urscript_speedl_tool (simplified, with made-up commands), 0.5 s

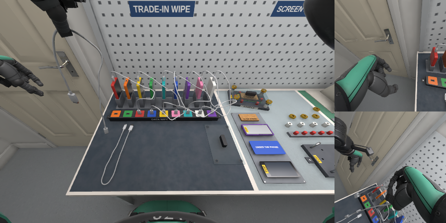R -185 67 258, -19 94 28, -52 -34 79, 0, tips 18 38 107, 20 52 108, 7 44 65, -10 42 57, -22 41 52. L -408 235 315, 23 96 16, 57 0 -82, 26, tips 15 -18 124, 15 -75 126, 6 -43 74, -10 -40 66, -21 -39 60. Base. Head 0 43. Camera 489, 0 74 67, 100 0 0

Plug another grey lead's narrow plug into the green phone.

right: speedl(in_tool([0.000, 0.000, 0.000, 0.00, 0.00, 0.00]), a=5)
right: rq_move(255)
right: set_thumb([0.000, 0.000, 0.000])
right: set_index([0.000, 0.000, 0.000])
right: set_middle([0.000, 0.000, 0.000])
right: set_ring([0.000, 0.000, 0.000])
right: set_little([0.000, 0.000, 0.000])
left: speedl(in_tool([0.000, 0.000, 0.000, 0.00, 0.00, 0.00]), a=5)
left: rq_move(186)
left: set_thumb([0.000, 0.000, 0.000])
left: set_index([0.000, 0.000, 0.000])
left: set_middle([0.000, 0.000, 0.000])
left: set_ring([0.000, 0.000, 0.000])
left: set_little([0.000, 0.000, 0.000])
set_base([0.000, 0.000, 0.000])
set_head([0.00, 0.00])
